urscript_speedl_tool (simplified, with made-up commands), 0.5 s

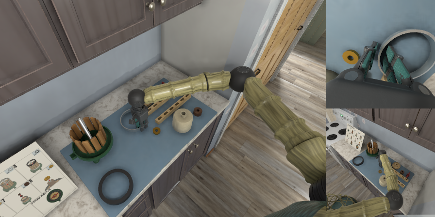R -120 880 586, 1 100 1, -72 0 69, 26. Base. Camera 923, 0 78 63, 100 0 0

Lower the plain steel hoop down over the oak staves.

speedl(in_tool([0.000, -0.001, -0.001, 0.00, 0.00, 0.00]), a=5)
rq_move(255)
set_base([0.000, 0.000, 0.000])
